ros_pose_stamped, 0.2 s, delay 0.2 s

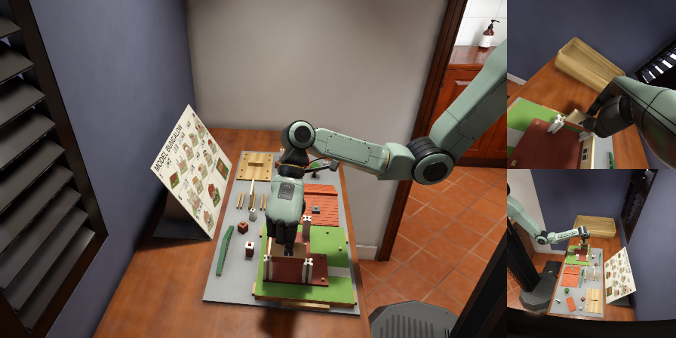R 541 314 168, -1 8 -100, -2 100 8, 0, tips 20 45 148, 23 64 151, 8 54 76, -14 51 67. Base. Camera 419 915 809, 27 -78 -57, -95 -32 -1
pose: {position: {x: 0.5410, y: 0.3144, z: 0.1680}, orientation: {x: 0.010, y: -0.999, z: -0.040, w: 0.005}}
gripper: {position: 0.0000}
thumb: {thumb_x: 0.0197, thumb_y: 0.0450, thumb_z: 0.1483}
index: {index_x: 0.0233, index_y: 0.0640, index_z: 0.1506}
middle: {middle_x: 0.0082, middle_y: 0.0543, middle_z: 0.0758}
ring: {ring_x: -0.0140, ring_y: 0.0514, ring_z: 0.0672}
base: {forward: 0.0000, left: 0.0000, turn_left: 0.000}

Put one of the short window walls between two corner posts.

pose: {position: {x: 0.5409, y: 0.3146, z: 0.1424}, orientation: {x: 0.010, y: -0.999, z: -0.040, w: 0.001}}
gripper: {position: 0.0002}
thumb: {thumb_x: 0.0235, thumb_y: 0.0599, thumb_z: 0.1433}
index: {index_x: 0.0251, index_y: 0.0488, index_z: 0.1447}
middle: {middle_x: 0.0082, middle_y: 0.0544, middle_z: 0.0758}
ring: {ring_x: -0.0140, ring_y: 0.0514, ring_z: 0.0671}
base: {forward: 0.0001, left: 0.0000, turn_left: 0.000}
